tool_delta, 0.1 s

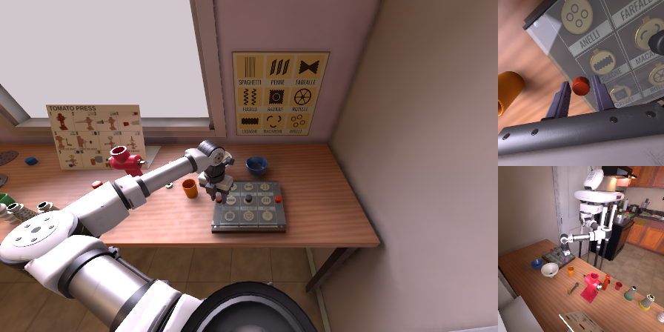R -116 560 416, -1 100 -1, 94 1 -34, 35. Base. Head 0 43. Camera 611, 0 68 73, 100 0 0

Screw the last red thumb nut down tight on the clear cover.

R500500500500500497500 B500500500 E499499
